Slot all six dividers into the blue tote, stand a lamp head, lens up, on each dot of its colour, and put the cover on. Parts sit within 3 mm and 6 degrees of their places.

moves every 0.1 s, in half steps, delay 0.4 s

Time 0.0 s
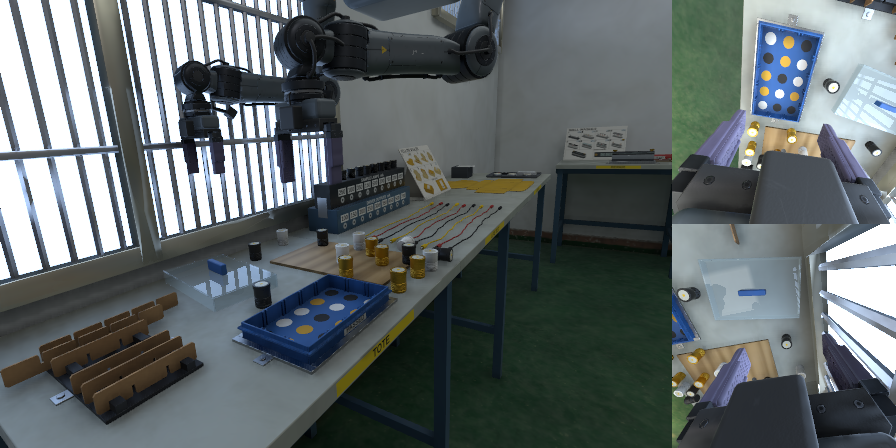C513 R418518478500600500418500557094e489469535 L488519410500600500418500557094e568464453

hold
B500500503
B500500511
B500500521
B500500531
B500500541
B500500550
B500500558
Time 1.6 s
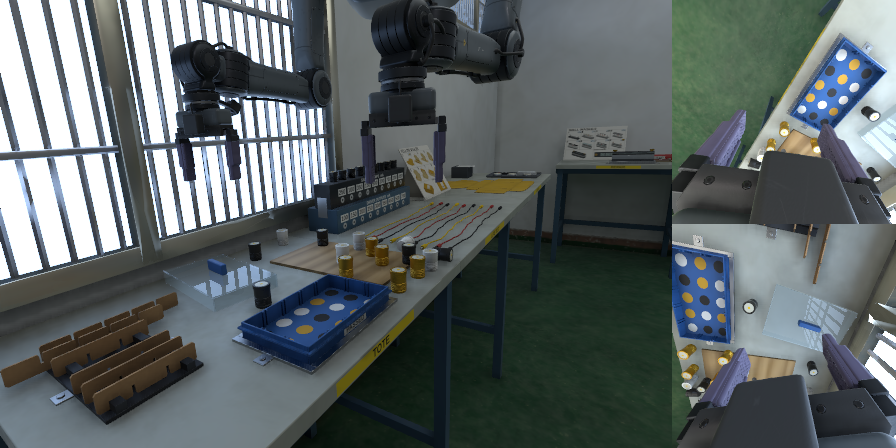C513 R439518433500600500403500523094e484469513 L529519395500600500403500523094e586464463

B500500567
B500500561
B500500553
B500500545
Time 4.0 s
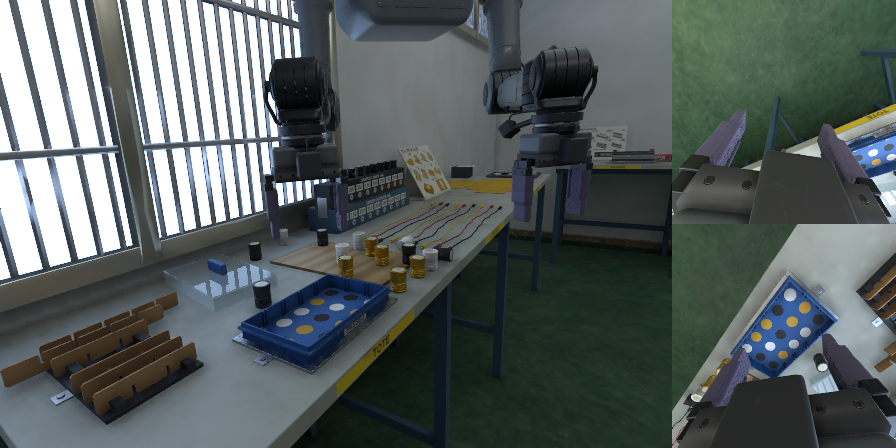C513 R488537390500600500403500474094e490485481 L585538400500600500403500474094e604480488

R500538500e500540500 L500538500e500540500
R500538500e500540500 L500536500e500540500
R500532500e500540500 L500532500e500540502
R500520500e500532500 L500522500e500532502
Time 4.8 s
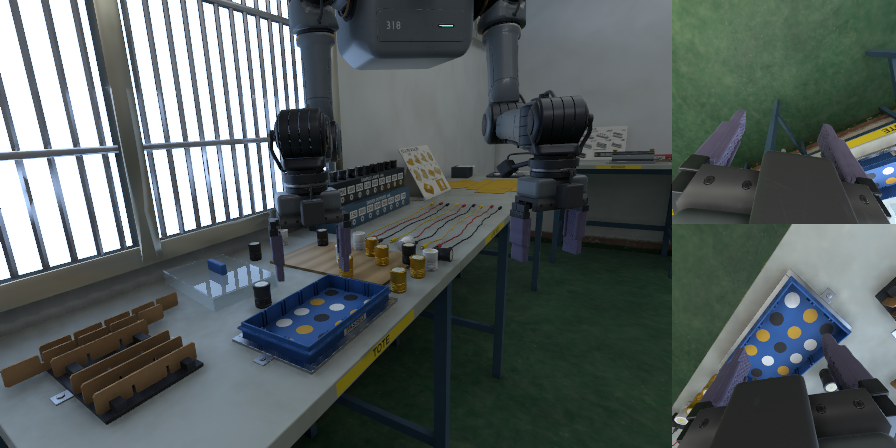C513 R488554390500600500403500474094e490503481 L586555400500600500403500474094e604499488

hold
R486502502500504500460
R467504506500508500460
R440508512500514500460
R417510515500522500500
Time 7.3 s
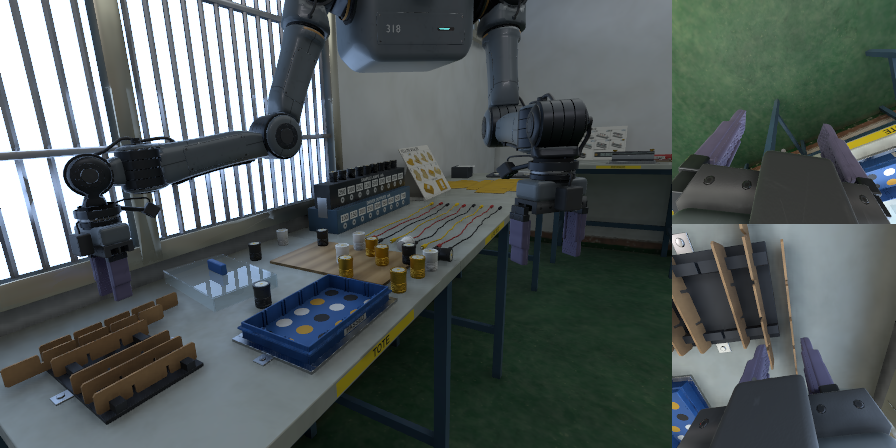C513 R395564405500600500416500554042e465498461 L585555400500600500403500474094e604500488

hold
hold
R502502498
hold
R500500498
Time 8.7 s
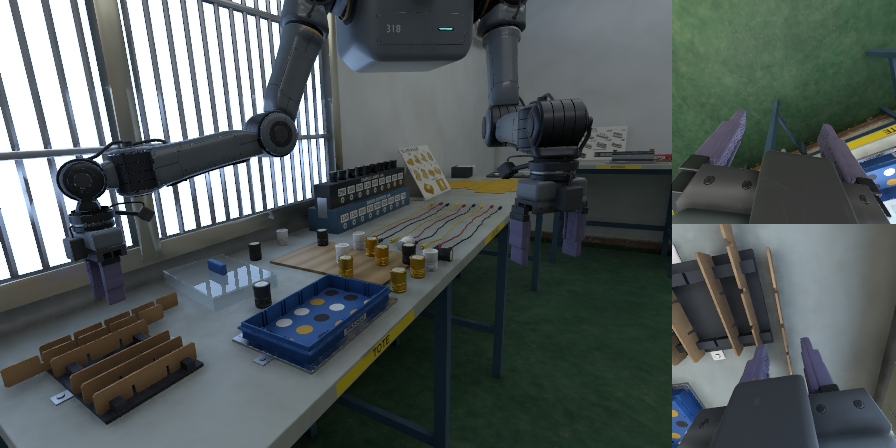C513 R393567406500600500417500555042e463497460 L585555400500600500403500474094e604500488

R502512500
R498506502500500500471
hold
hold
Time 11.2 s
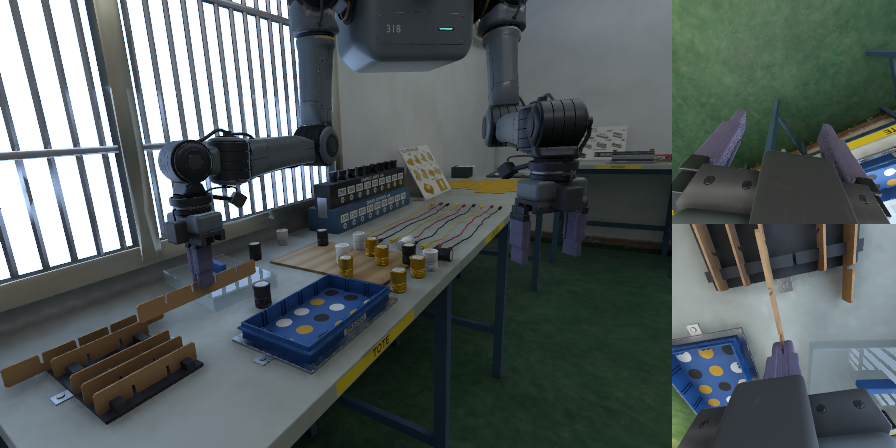C513 R440561405500600500418500557002e488505482 L586555400500600500403500474094e604500488

R604500494
R604502494
R598506495
R577522496
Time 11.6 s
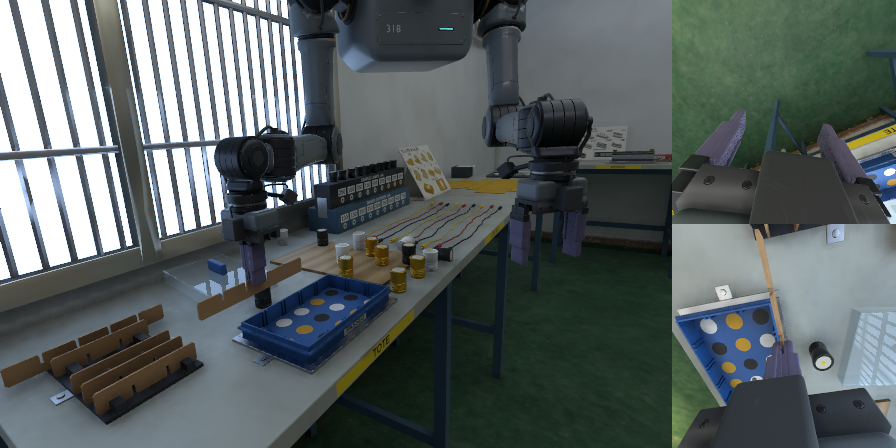C513 R464561404500600500418500557002e490505490 L586555400500600500403500474094e604500488

R553536497
R527532498
R508520499
R500510500
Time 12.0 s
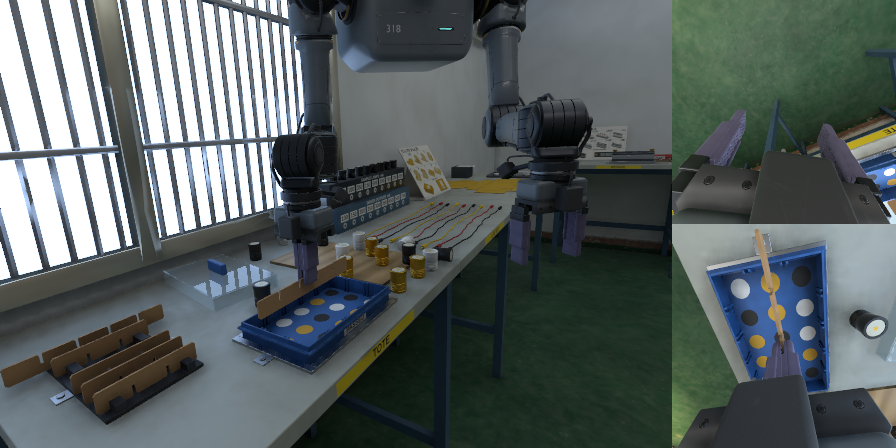C513 R487562404500600500418500557002e487504493 L586555400500600500403500474094e604500488

hold
hold
hold
hold
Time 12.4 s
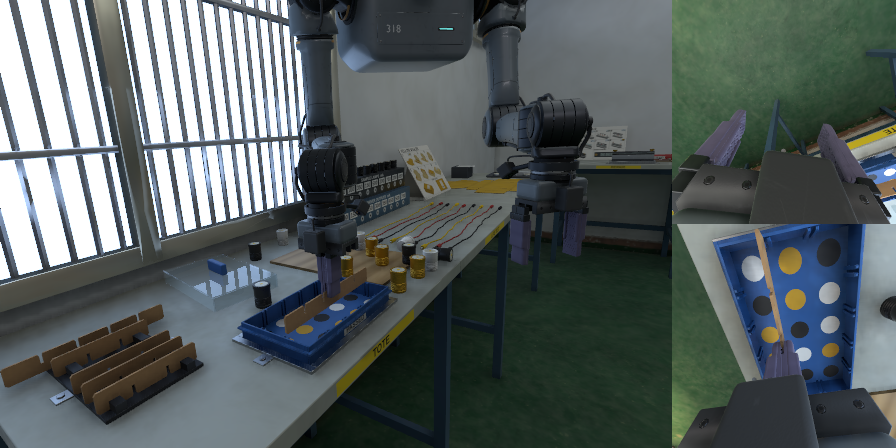C513 R494568403500600500418500557002e490505492 L586555400500600500403500474094e604500488

hold
R498500502
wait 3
R500502500500502500500
R500506500
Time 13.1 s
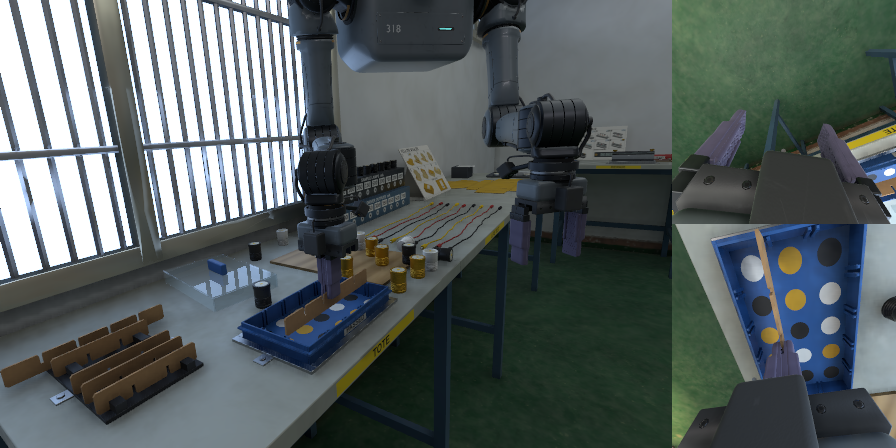C513 R494569403500600500418500557002e490505492 L586555400500600500403500474094e604500488

R500510500
R500510500
hold
hold
hold
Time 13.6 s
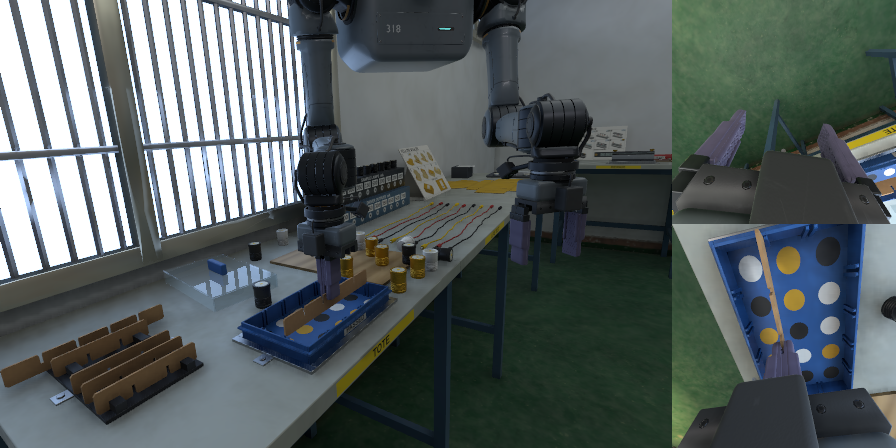C513 R494570404500600500418500558002e491505492 L586555400500600500403500474094e604500488

hold
R500514500
R500528500500500500514
R500528500
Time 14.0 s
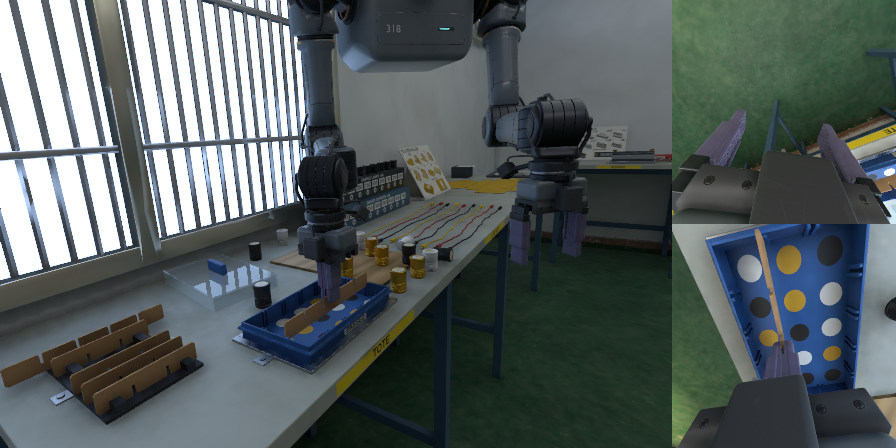C513 R494571404500600500418500558002e491505492 L586555400500600500403500474094e604500488

R500520500
R500510498
R500504500
hold
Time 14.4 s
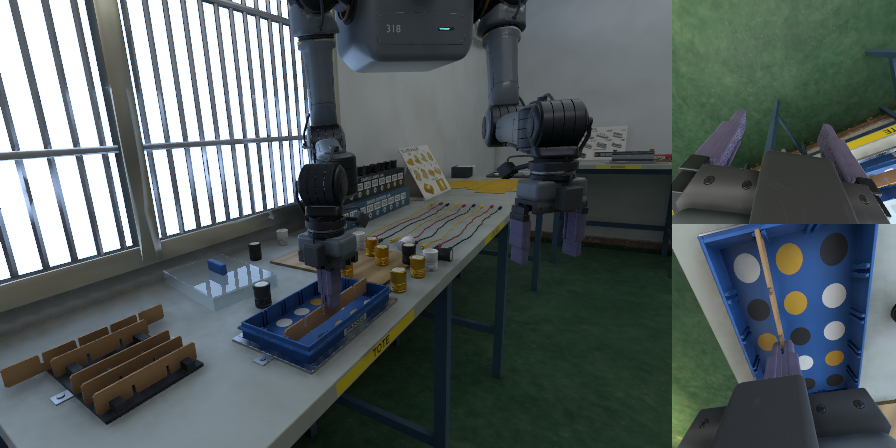C513 R494575404500600500418500558002e493505492 L586555400500600500403500474094e604500488

R500500500
hold
hold
hold
R500484500
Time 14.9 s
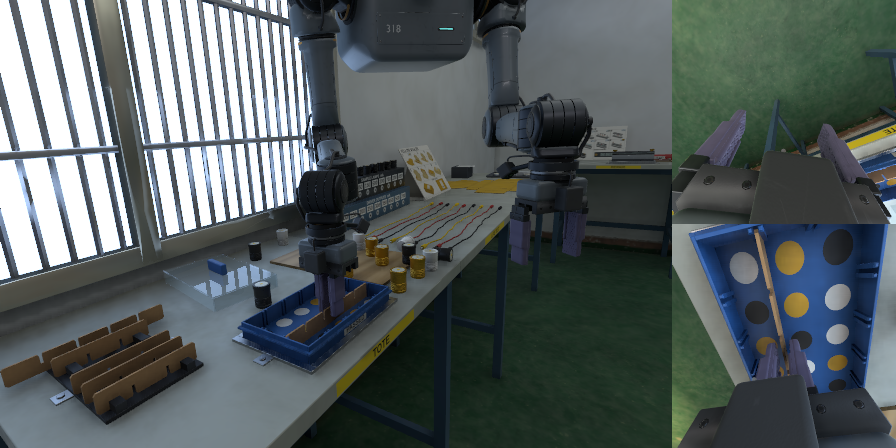C513 R494577404500600500418500558016e494505491 L586555400500600500403500474094e604500488

R496466499498500500506
R480446497
R462438497
R433458491
R407488486
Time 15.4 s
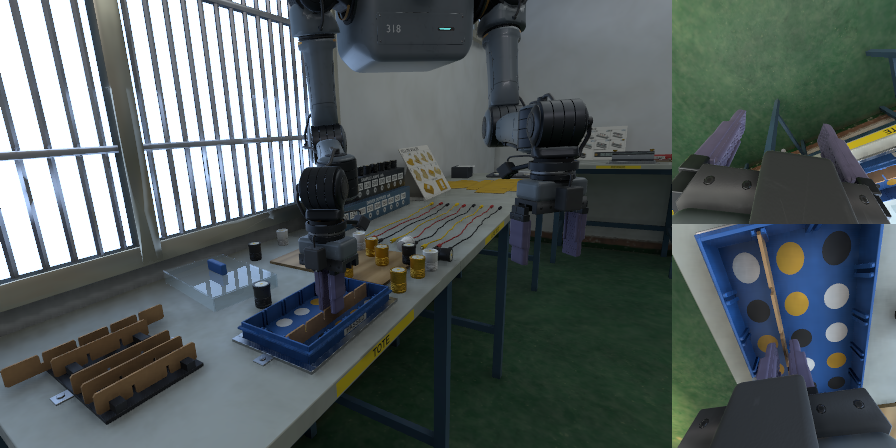C513 R494574403500600500418500558016e493505492 L586555400500600500403500474094e604500488

R399500484502498500500
R397500486
R395500486
R397500486
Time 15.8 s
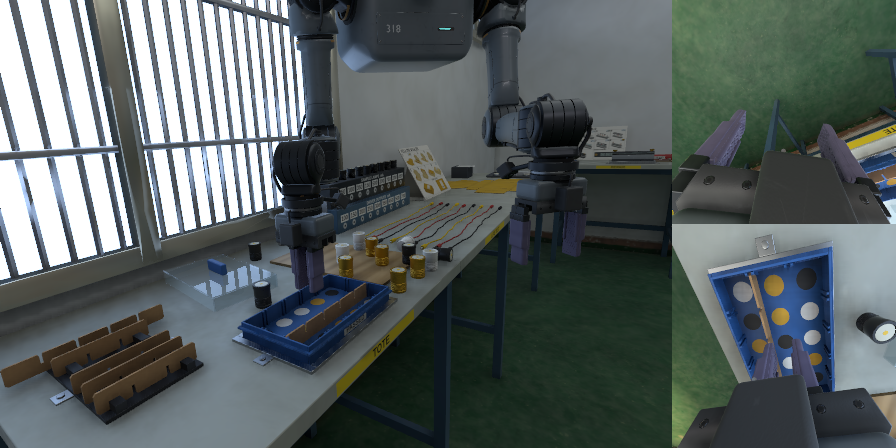C513 R482564402500600499418501558022e490505492 L585555400500600500403500474094e604500488

R397500486
R397500486
R397500486
R397500486
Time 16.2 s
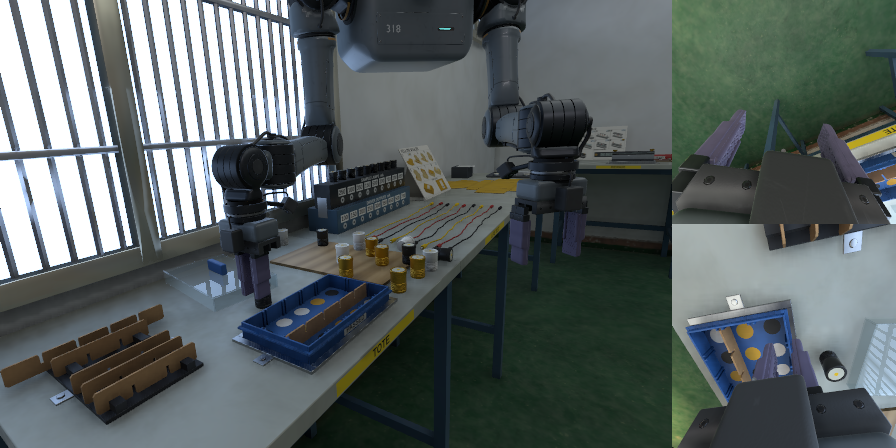C513 R459564398500600500418500557022e490505484 L586555400500600500403500474094e604500488

R397500486
R397500484500498500500
R397500484
R397498486
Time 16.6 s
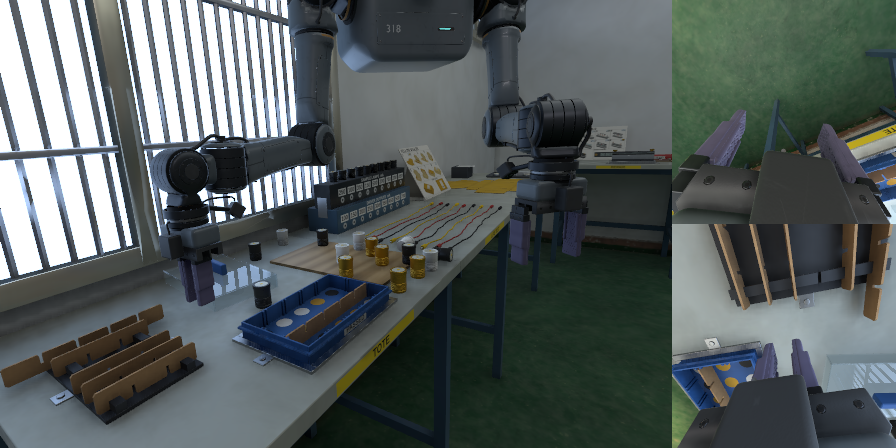C513 R436565395500600500418500557022e485504473 L586555400500600500403500474094e604500488

R401498487
R407498488
R431500489
R456500494
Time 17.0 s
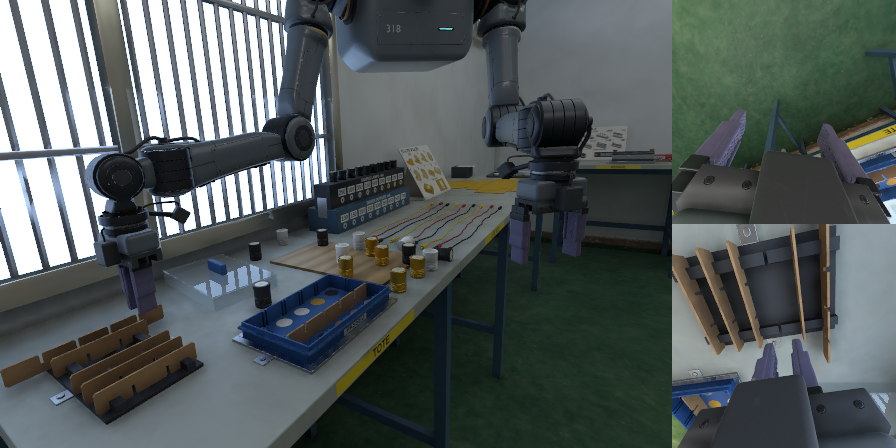C513 R413565391501600500417501556022e473500460 L586555400500600500403500474094e604500488

R480500499
hold
hold
hold
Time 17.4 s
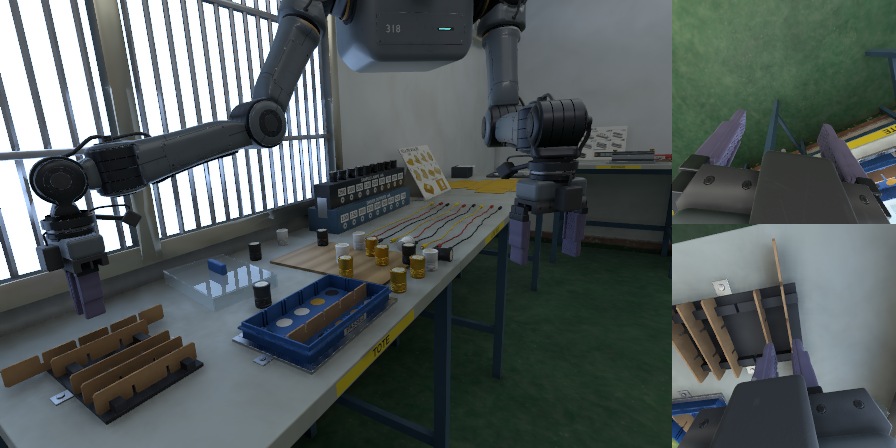C513 R395565388501600500417501556022e459492450 L585555399500600500403500474094e604500488

hold
hold
R500500498
hold
R500500498
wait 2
R501514504
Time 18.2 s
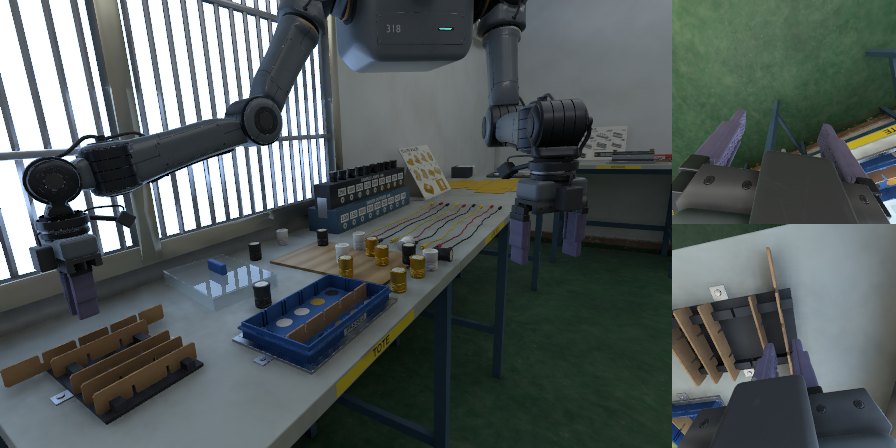C513 R394565388501600500417500556022e457490449 L586555400500600500403500474094e604500488

R503532506
R505548507500502500500
R501552504500502502478
R501540504
R500522502
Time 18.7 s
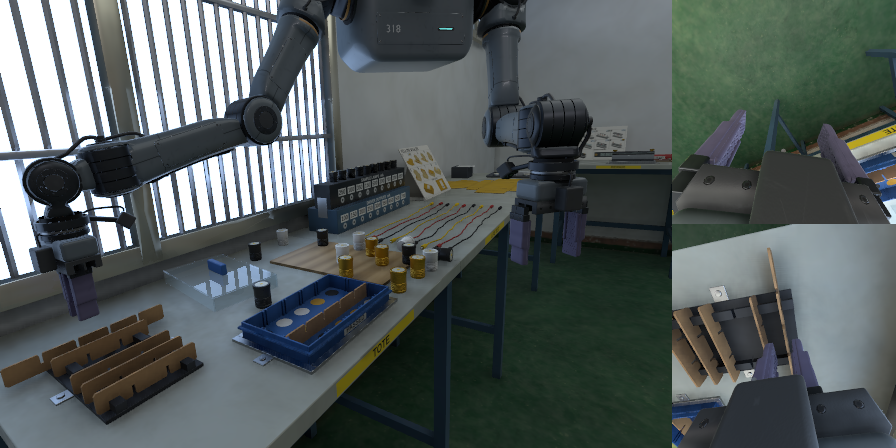C513 R394566388500600500417500556022e457490449 L585555400500600500403500474094e604500488

R500508500
hold
hold
hold
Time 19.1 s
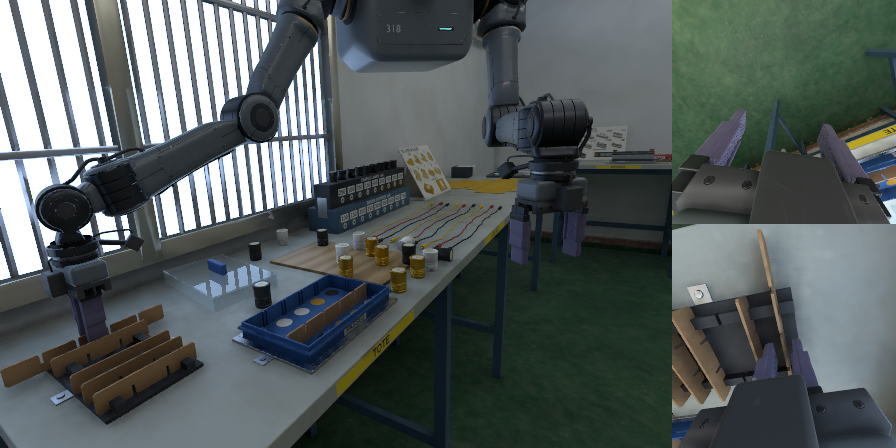C513 R394576389500600500418500557022e456489448 L586555400500600500403500474094e604500488

hold
hold
R500484500
R502462500
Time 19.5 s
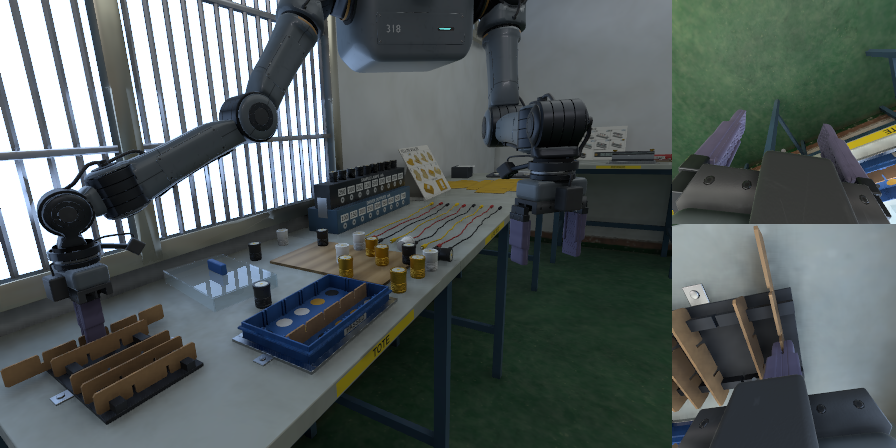C513 R394577389500600500418500557002e456489448 L586555400500600500403500474094e604500488

R510436501
R527424506
R561444514500502498500
R592478520
R606496524
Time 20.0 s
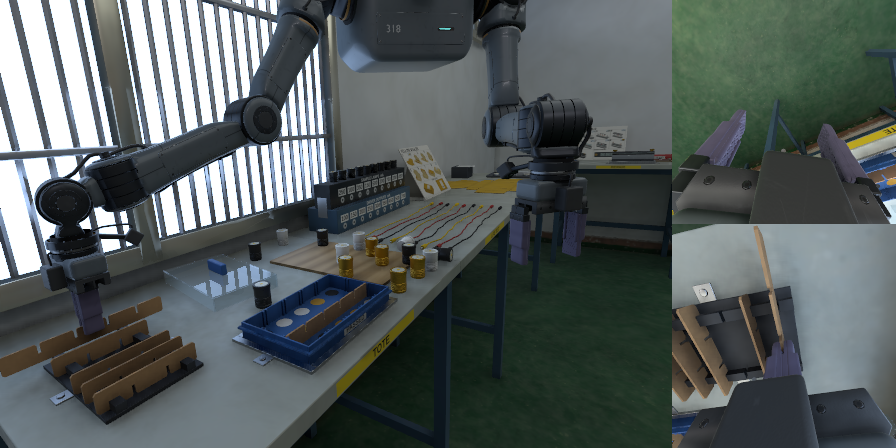C513 R395571389500600500418500557002e457490449 L585555400500600500403500474094e604500488

R608500525
R606502524
R608502525
R608502525
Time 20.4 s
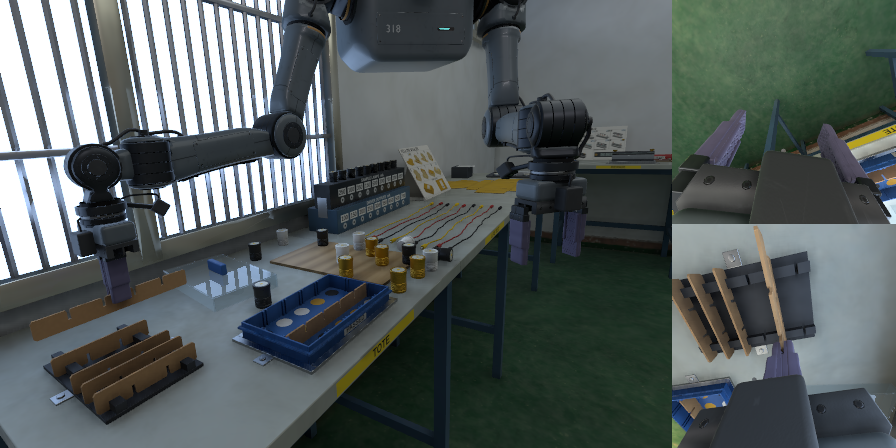C513 R410561393500600500418500558002e469498458 L586555400500600500403500474094e604500488

R606502522
R604500522
R604500522
R606502524
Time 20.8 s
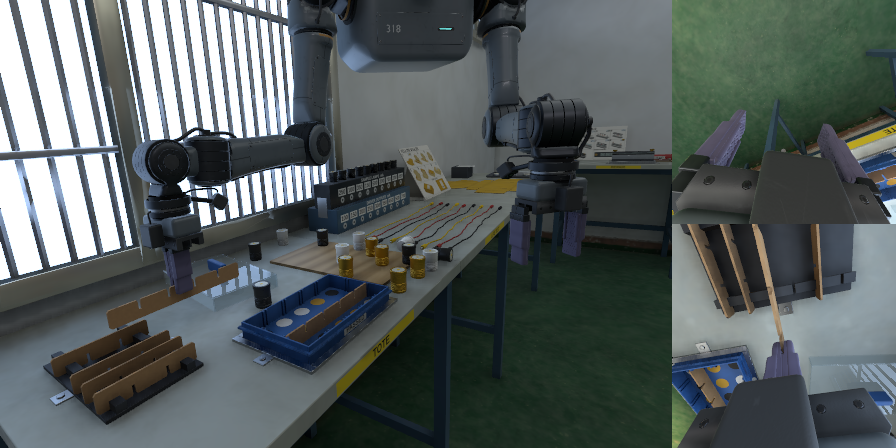C513 R434561399500600500418500558002e482504472 L586555400500600500403500474094e604500488

R604502524
R604502522
R600506521
R577524516
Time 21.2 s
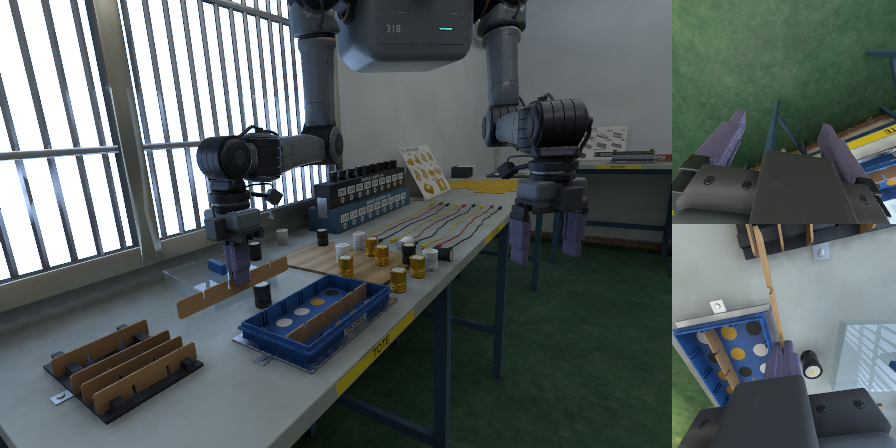C513 R457561404500600500418500558002e490505486 L586555400500600500403500474094e604500488

R549540511
R524536503
R508524501
hold
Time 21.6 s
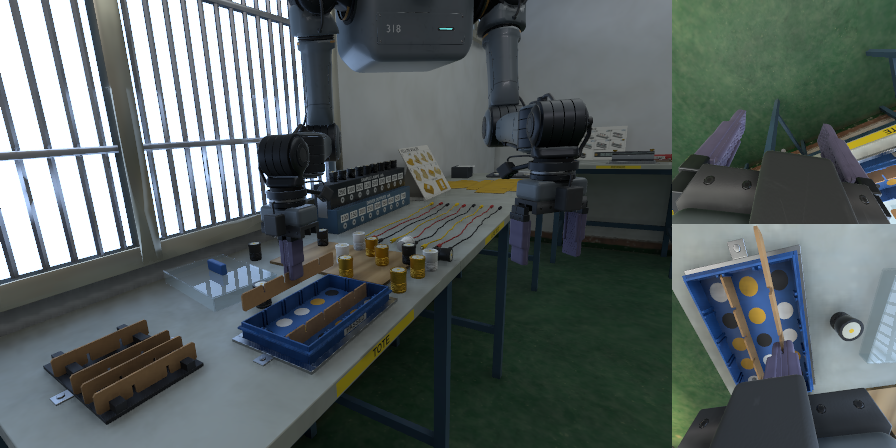C513 R479562410500600500418500558002e490504498 L586555400500600500403500474094e604500488

hold
hold
hold
R498506500
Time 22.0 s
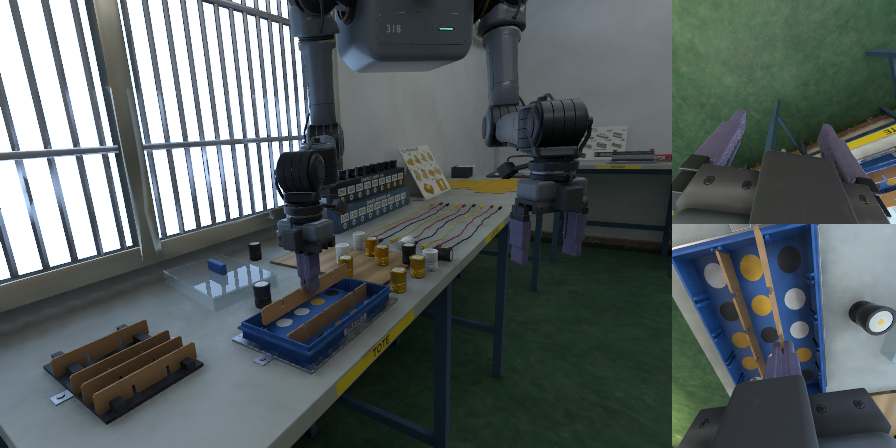C513 R484569411500600500418500558002e492503500 L586555400500600500403500474094e604500488

R498510500
R500512500
R500512500500498500500
R500508500
hold
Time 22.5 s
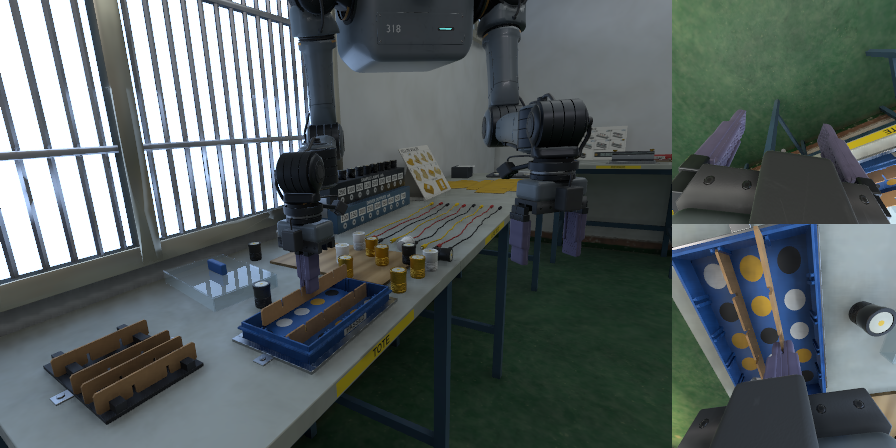C513 R484570411500600500418500558002e492503500 L586555400500600500403500474094e604500488

hold
hold
R500512500
R500526500500500500514
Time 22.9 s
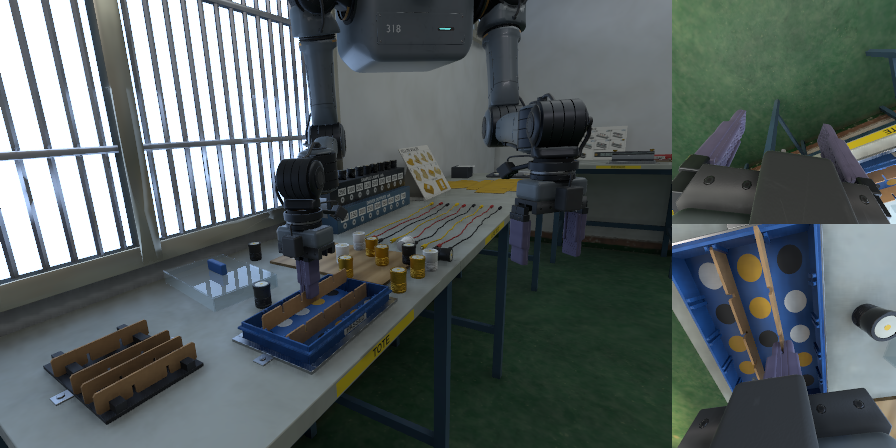C513 R484572411500600500418500557002e493503499 L586555400500600500403500474094e604500488

R500528500
R500520500
R500510500
hold
hold
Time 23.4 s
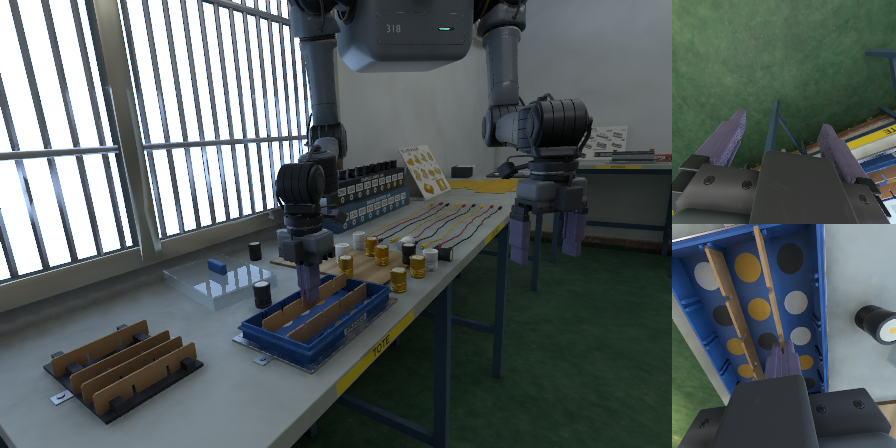C513 R484575411500600500418500557002e494504499 L586555400500600500403500474094e604500488

hold
hold
hold
hold
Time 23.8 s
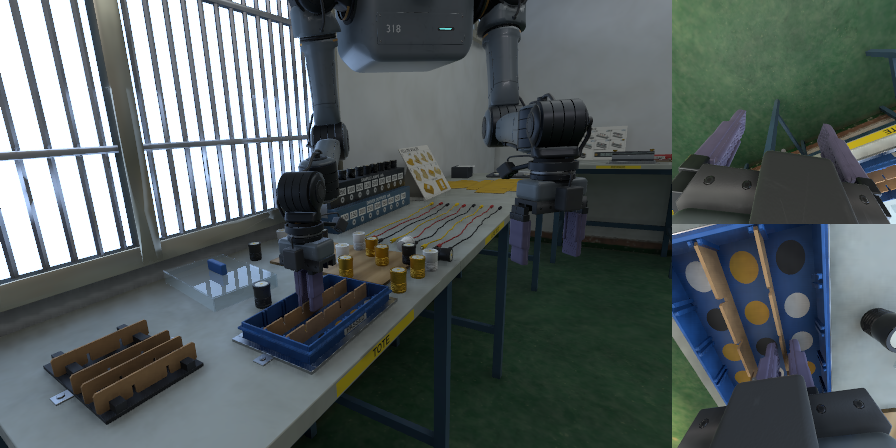C513 R484578411500600500418500557016e495504498 L586555400500600500403500474094e604500488

hold
hold
hold
hold
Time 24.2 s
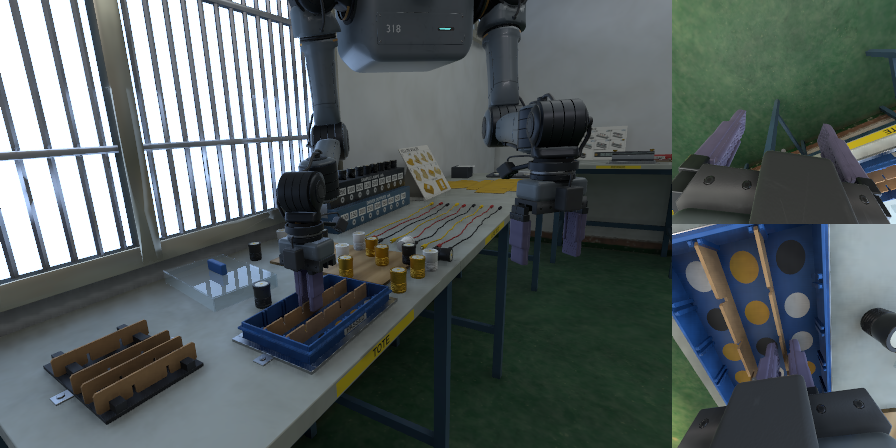C513 R484577411500600500418500557016e495504498 L586555400500600500403500474094e604500488

R500484500
R498464498500500500506
R485444488
R471434476
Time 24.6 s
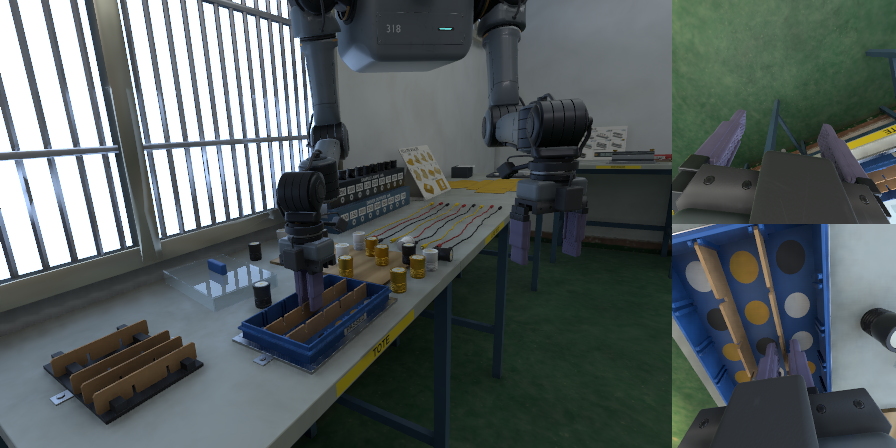C513 R484577411500600500418500557016e495504498 L586555400500600500403500474094e604500488

R448456455
R428486438
R421498429
R419500429
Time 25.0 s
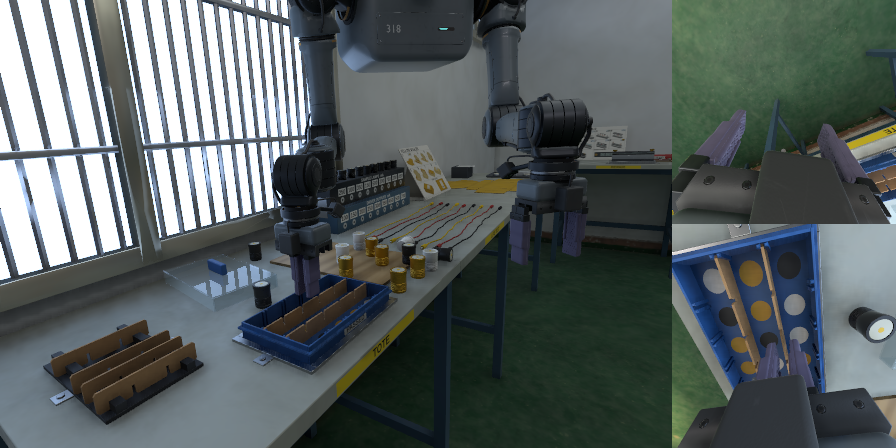C513 R482568409500600500418500557016e493504498 L586555400500600500403500474094e604500488

R419500431
R419500431500498502500
R421500429
R421500429
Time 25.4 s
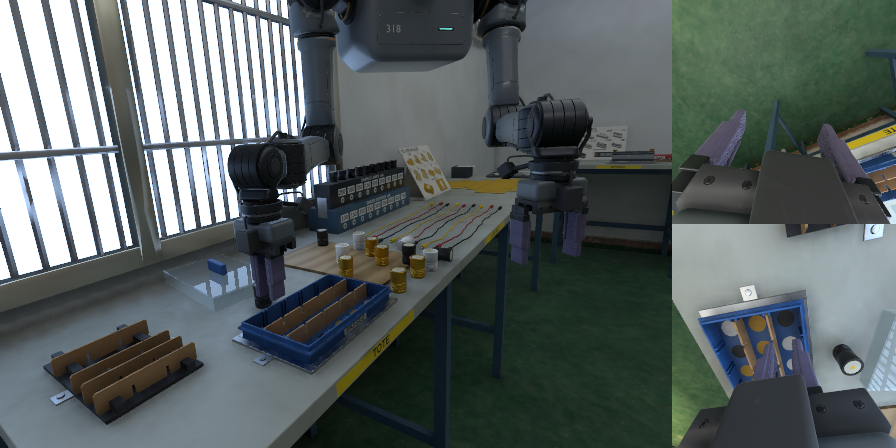C513 R466564395501600500418500557022e490505484 L586555400500600500403500474094e604500488

R422498431
R426498438
R444500452
R466500471
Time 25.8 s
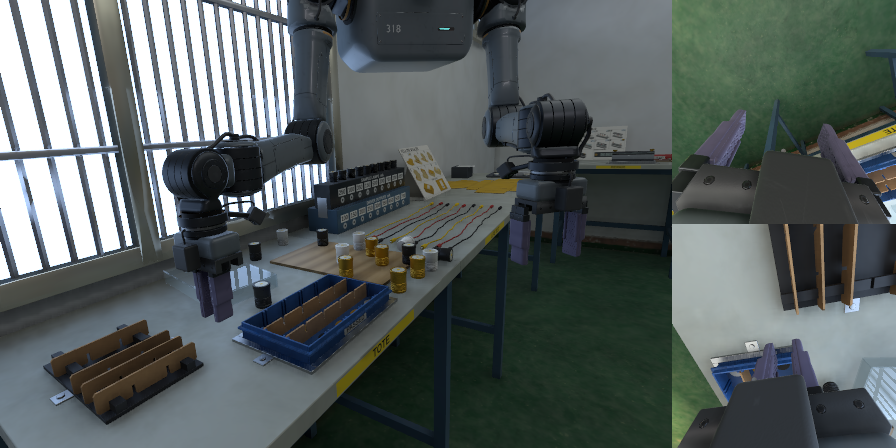C513 R449565379500600500417500556022e484502464 L586555400500600500403500474094e604500488

R485500488
hold
hold
hold
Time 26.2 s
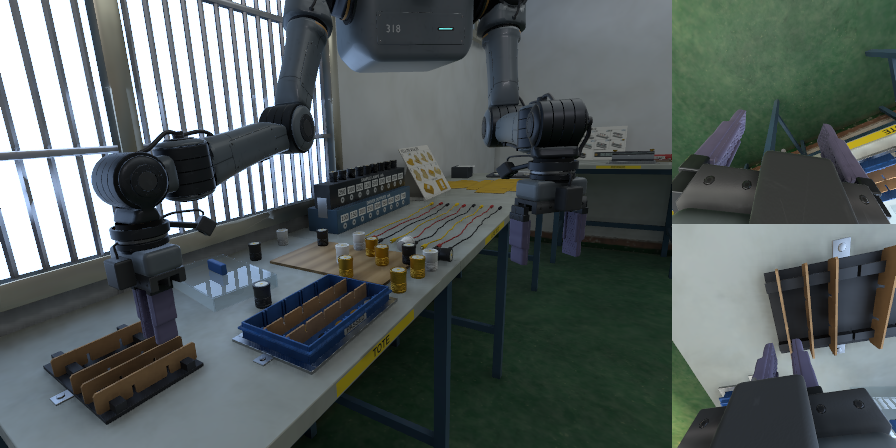C513 R435564366500600500417500556022e475495447 L585555399500600500403500474094e604500488

R495514495
R491532493
R489546492500502500500
R489554492500502500478
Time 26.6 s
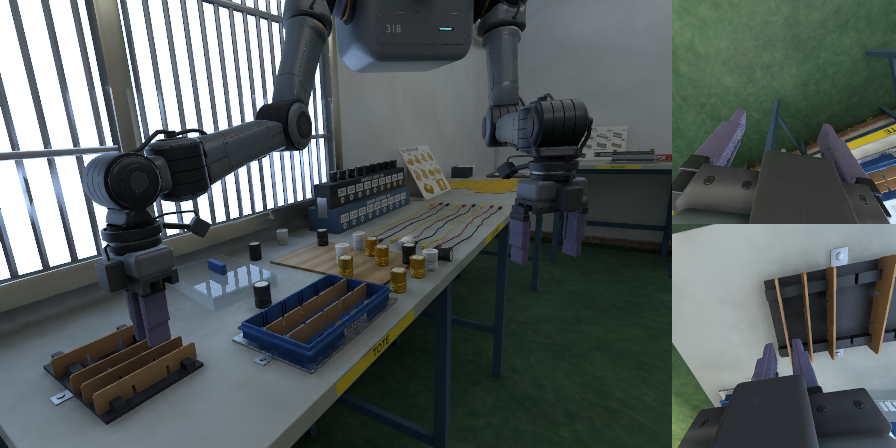C513 R433564365500600500417500556022e474494445 L586555400500600500403500474094e604500488

R495540495
R498520498
R500510500
hold
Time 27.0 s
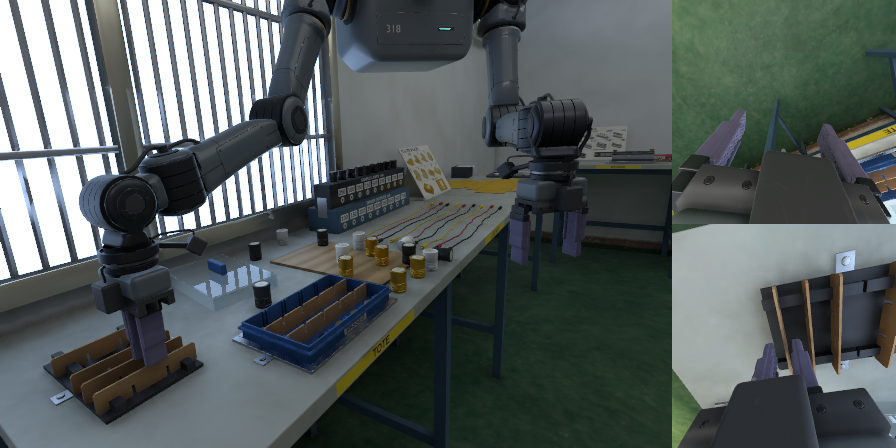C513 R431573364500600500418500557022e472491441 L586555400500600500403500474094e604500488

hold
hold
hold
hold
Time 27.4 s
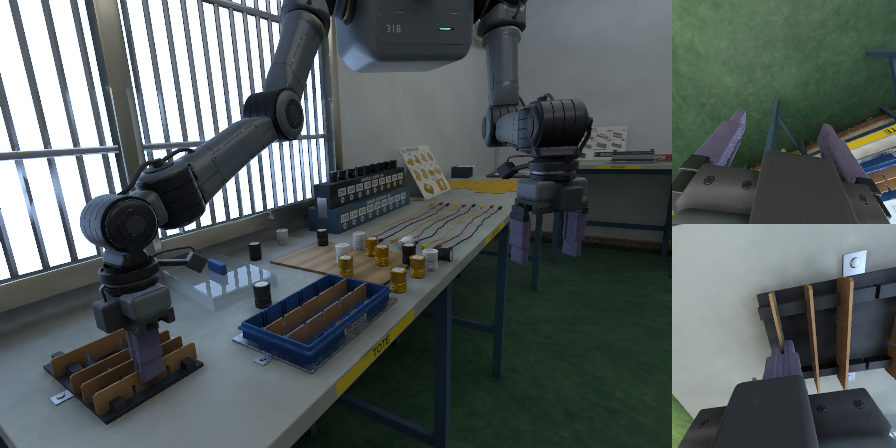C513 R431577364500600500418500557002e470489438 L586555400500600500403500474094e604500488

R500484500
R502464502
R505440507500496500500
R516426514500490498500
R540442532500476498500
R562472551500460500500
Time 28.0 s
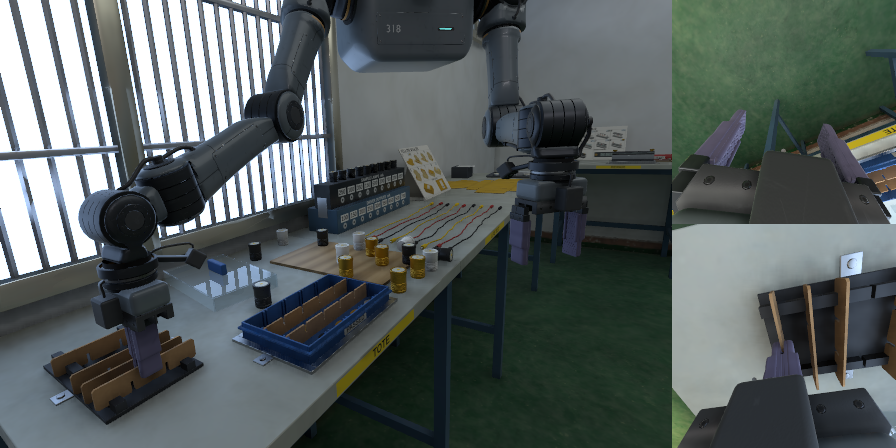C513 R431574363500600500418500557002e471489439 L586555400500600500403500474094e604500488

R574494562500452500500
R574500562502452500500
R573500560502452500500
R573502560500452498500
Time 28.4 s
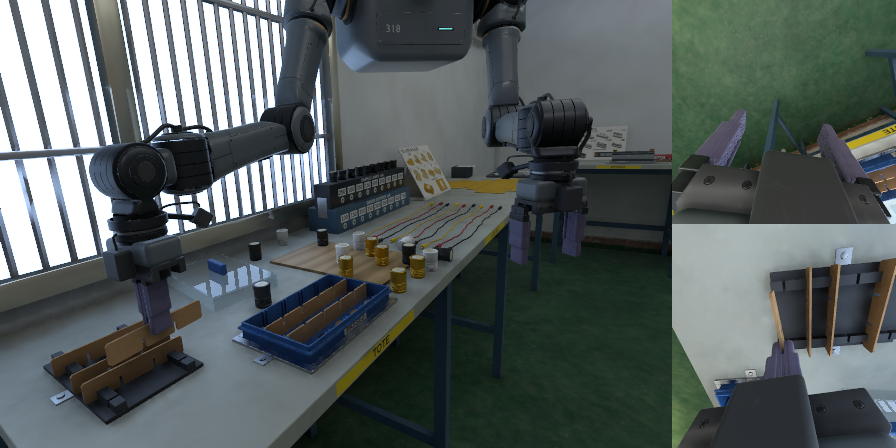C513 R437561368500600499411500545002e475496448 L585555399500600500403500474094e604500488

R575502560500452498500
R573502560502454500500
R571502560502454500500
R573500560500452498500
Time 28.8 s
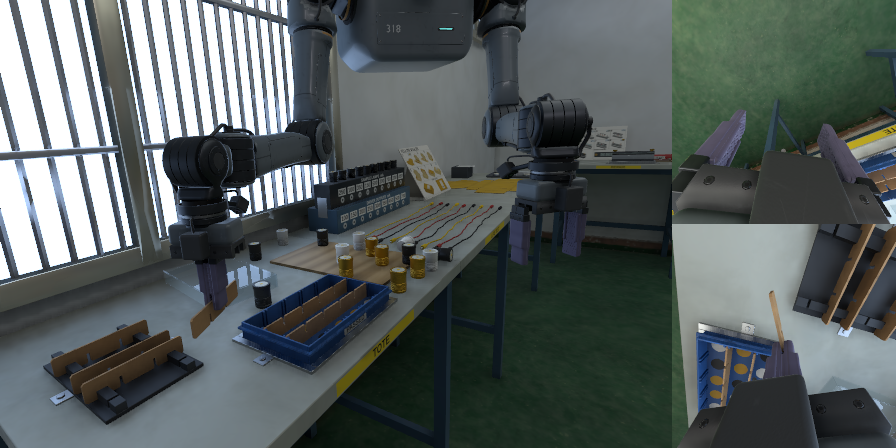C513 R453561383500600500400500510002e484503466 L585555399500600500403500474094e604500488

R573500558500454498500
R573502558500454500500
R571502560500454500500
R571500560500454500500
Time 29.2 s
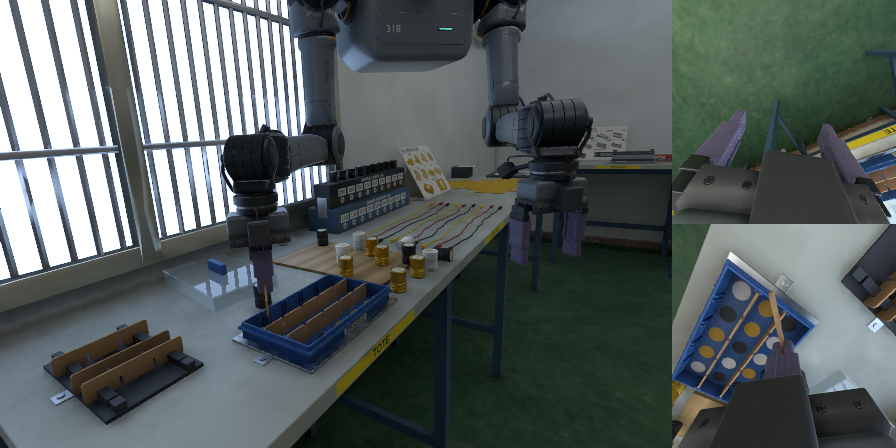C513 R469561396500600500404500473002e491505482 L585555400500600500403500474094e604500488

R573502558500454498500
R569508556500456498500
R553526543500466500500
R532542529502478500500
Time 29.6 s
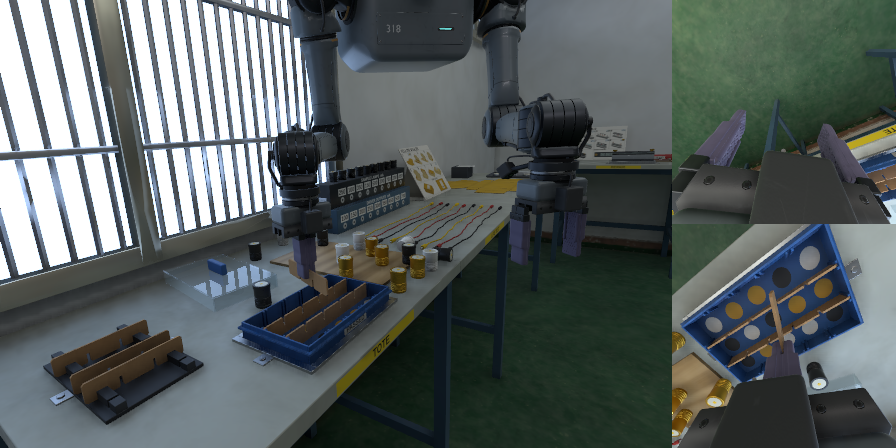C513 R485561410500600500419500441002e495504498 L586555400500600500403500474094e604500488

R515536512500490498500
R504522501
R500510500500500500500
hold
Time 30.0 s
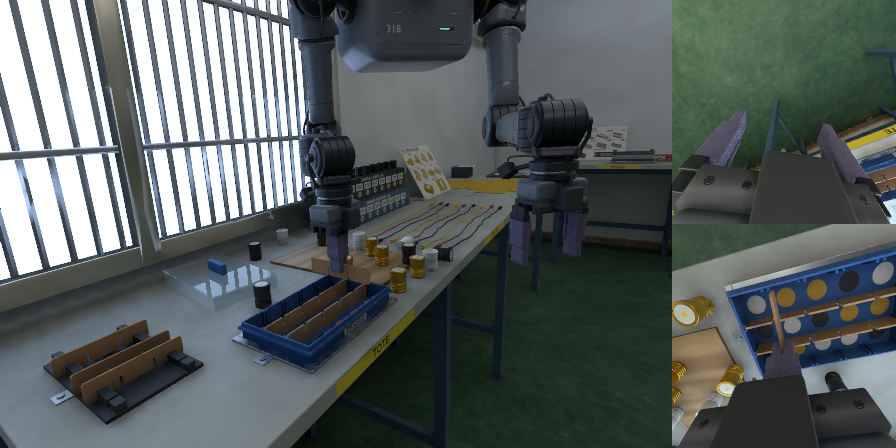C513 R498565421500600500440500420002e491501509 L586555400500600500403500474094e604500488

hold
hold
R498504500
R498506500
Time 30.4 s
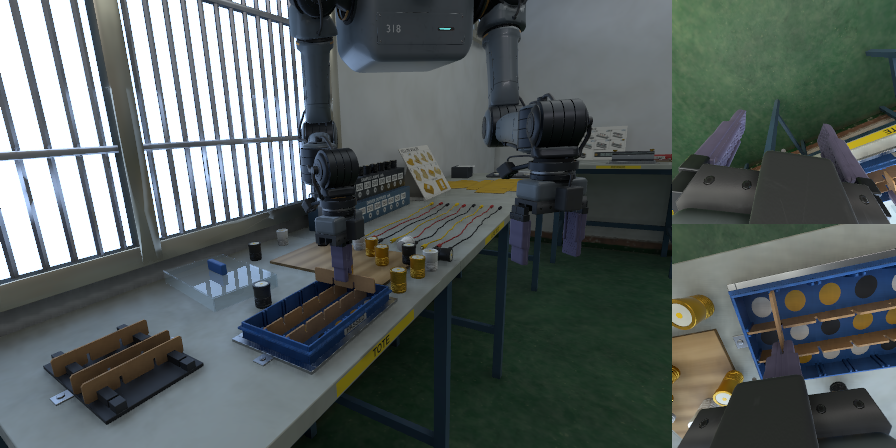C513 R500569422500600500442500418002e488501510 L586555400500600500403500474094e604500488

R498508500
R500510500500498500500
R500510500
R500508500
hold
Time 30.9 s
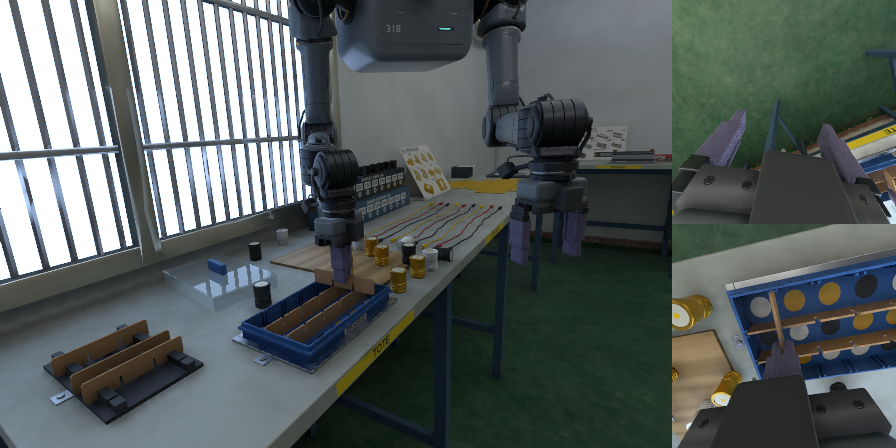C513 R499570422500600500442500418002e487501510 L586555400500600500403500474094e604500488

hold
hold
R498514500
R498528500500500500514
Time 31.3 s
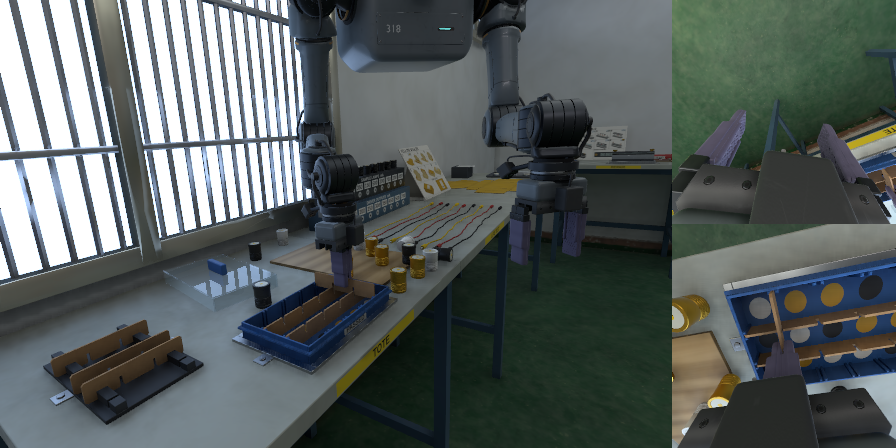C513 R499572422500600500443500418002e486501509 L586555400500600500403500474094e604500488

R500526500
R502520500
hold
hold
hold
